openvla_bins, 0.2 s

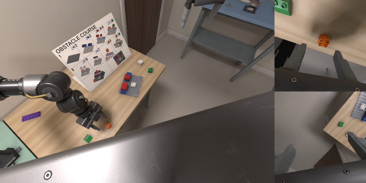R 240 -283 485, 0 47 88, -96 24 -13, 110. L -183 157 606, 31 58 76, 42 -79 44, 58. Camera 685, 0 -47 -88

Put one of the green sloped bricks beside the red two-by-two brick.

128 128 128 128 128 128 255 99 149 118 126 135 131 133
